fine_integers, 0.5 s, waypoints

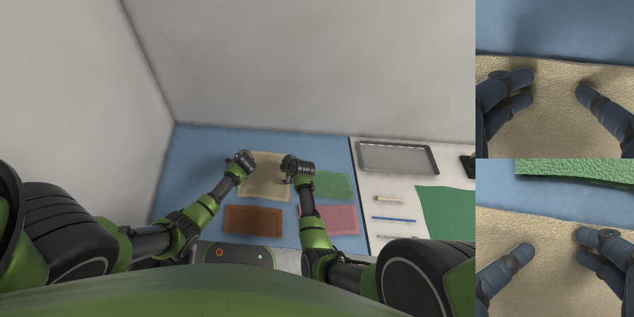R 501 -186 819, 0 0 -100, -97 -24 0, 37, tips 0 -27 145, 12 27 147, -12 27 146. L 504 18 819, 0 0 -100, 100 2 0, 37, tips 0 27 145, 12 -27 146, -12 -27 146. Base. Head 6 63. Camera 93 6 1758, 45 5 -89, 10 -99 0
50132,-18558,81881,24751,-19343,19,3681,0,-2714,14527,1151,2680,14653,-1152,2674,14625,50430,1770,81870,21942,22429,-4,3717,0,2746,14531,1151,-2701,14635,-1152,-2662,14618,0,0,0,1009,10997

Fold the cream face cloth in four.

50114,-18538,81610,24760,-19340,5,2237,0,-1910,14521,1151,1900,14622,-1151,2109,14618,50409,1828,81555,21932,22433,13,2220,0,1923,14524,1151,-1987,14620,-1151,-1977,14613,2,4,-1,1029,10995
